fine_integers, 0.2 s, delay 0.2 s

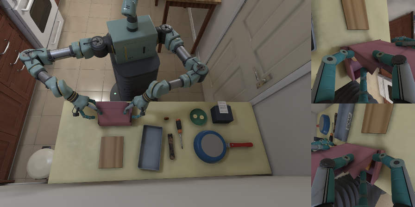R 402 -337 144, 45 51 -73, -49 -54 -68, 53, tips 0 -34 147, 29 17 146, -31 18 147. L 458 -155 145, 8 -68 -73, 10 -72 69, 53, tips 0 34 146, 29 -17 146, -31 -17 147. Base. Camera 805 -213 1079, -35 22 -91, 34 94 10
40208,-33704,14367,-22583,8603,-3292,5311,0,-3422,14684,2945,1715,14648,-3065,1763,14697,45825,-15472,14480,23813,1555,471,5254,0,3429,14641,2856,-1650,14622,-3118,-1705,14673,0,0,0

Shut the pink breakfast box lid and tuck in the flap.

38435,-33150,11073,-23997,6433,-3455,5336,0,-3343,14587,2974,1738,14657,-3206,1671,14778,43950,-15001,11141,24554,-804,746,5303,0,3410,14617,2894,-1660,14630,-3213,-1621,14664,3,-12,4
